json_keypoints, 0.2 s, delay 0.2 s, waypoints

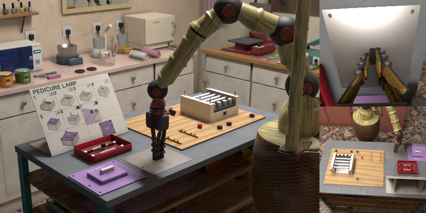R 498 322 25, 1 1 -100, -99 13 -1, 14. Base. Camera -692 1731 844, 61 -73 -31, -77 -64 0
{"arm": {"points": [497.6, 321.6, 144.9, 515.0, 320.3, 25.0, 481.6, 324.6, 24.8]}, "base": [0.0, 0.0, 0.000]}

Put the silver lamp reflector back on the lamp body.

{"arm": {"points": [497.5, 322.2, 151.5, 508.7, 320.7, 31.6, 488.4, 323.4, 31.4]}, "base": [0.5, 0.7, 0.000]}
